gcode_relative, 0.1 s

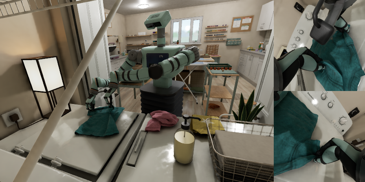R 519 -297 25, -1 0 -100, 100 4 -1, 0, tips 10 30 105, 18 38 104, 5 42 105. L 462 -159 73, 0 17 -99, -100 0 0, 0, tips 15 -34 105, 19 -43 106, 5 -38 106. Base. Camera 1013 470 470, -76 -55 -35, -57 82 -6

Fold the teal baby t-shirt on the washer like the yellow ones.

T2 G91 G1 X-0.1 Y-0.9 Z-0.5
